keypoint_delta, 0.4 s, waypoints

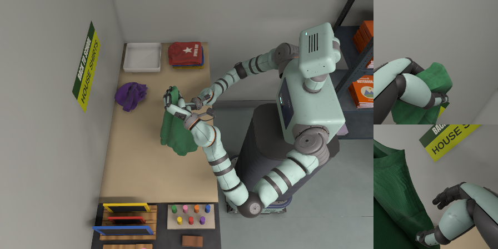R -50 1074 674, -28 4 -96, -96 -11 27, 55, tips 13 7 104, 18 74 105, 3 75 105. L -63 741 587, -18 -14 97, 94 25 21, 0, tips 13 -30 105, 17 -43 105, 4 -41 106. Base. Camera 2129, -1 86 52, 100 1 0

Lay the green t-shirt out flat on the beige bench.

R496508463489504502499507503t500499500i500499500m500497500 L500500500t502476489i500516492m500509494 B500500500
